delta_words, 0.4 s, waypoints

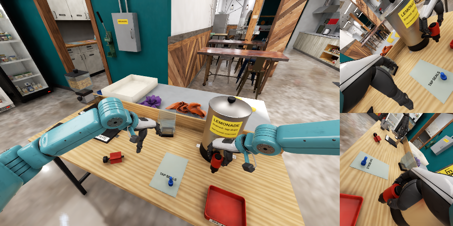R 197 472 329, 0 100 1, -66 0 75, 35, tips 14 22 124, 24 72 126, 6 71 125. L -85 407 372, 0 100 0, -60 0 -80, 96, tips 15 12 123, 24 -105 124, 6 -106 125. Base. Camera 1411, 0 58 81, 100 0 0

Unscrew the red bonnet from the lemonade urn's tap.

R left 2 near 1 ccw 19 close 14t503518495i499489498m500489496 L right 1 tipaway 1i499500500 B500500500
